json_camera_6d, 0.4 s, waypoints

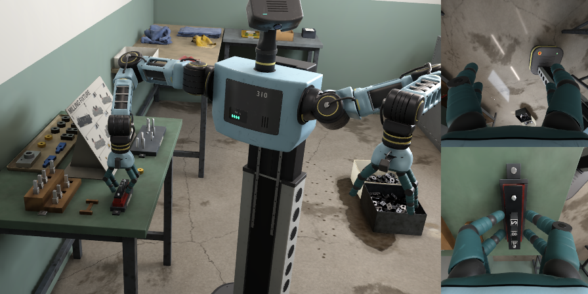R -330 133 1624, -5 91 40, 100 6 -2, 30, tips 19 -23 130, 19 23 130, -19 24 130, -19 -24 130. L 378 115 1122, -5 91 42, -84 -26 47, 112, tips 19 66 131, 19 -66 131, -19 -66 131, -19 66 131. Base. Camera 867, 5 -91 -41
{"right": {"position": [-0.330, 0.133, 1.624], "rotation": [0.045, -0.399, 0.916, 0.998, 0.063, -0.022], "gripper": 0.030, "thumb": [0.019, -0.023, 0.130], "index": [0.019, 0.023, 0.130], "middle": [-0.019, 0.024, 0.130], "ring": [-0.019, -0.024, 0.130]}, "left": {"position": [0.378, 0.115, 1.122], "rotation": [-0.535, 0.326, -0.779, -0.843, -0.264, 0.468], "gripper": 0.112, "thumb": [0.019, 0.066, 0.131], "index": [0.019, -0.066, 0.131], "middle": [-0.019, -0.066, 0.131], "ring": [-0.019, 0.066, 0.131]}, "base": [0.000, 0.000, 0.000]}

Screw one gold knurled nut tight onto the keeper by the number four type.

{"right": {"position": [-0.325, 0.090, 1.592], "rotation": [0.045, -0.399, 0.916, 0.998, 0.063, -0.022], "gripper": 0.034, "thumb": [0.019, -0.025, 0.131], "index": [0.019, 0.025, 0.131], "middle": [-0.019, 0.026, 0.131], "ring": [-0.019, -0.025, 0.131]}, "left": {"position": [0.378, 0.115, 1.122], "rotation": [-0.535, 0.325, -0.780, -0.843, -0.264, 0.468], "gripper": 0.112, "thumb": [0.019, 0.066, 0.131], "index": [0.019, -0.066, 0.131], "middle": [-0.019, -0.066, 0.131], "ring": [-0.019, 0.066, 0.131]}, "base": [0.000, 0.000, 0.000]}
